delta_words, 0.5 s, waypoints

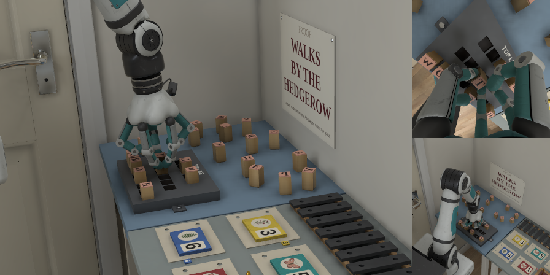R -124 509 1287, 7 100 3, 23 1 -97, 16, tips 0 -23 147, 26 -9 108, 8 11 147, -7 10 147, -26 -8 108. Camera 559, -2 34 94, 100 6 0

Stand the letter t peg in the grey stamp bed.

R down 14 away 1 tipaway 0 close 15t500508496i500500500m499495497r503492496l500500500
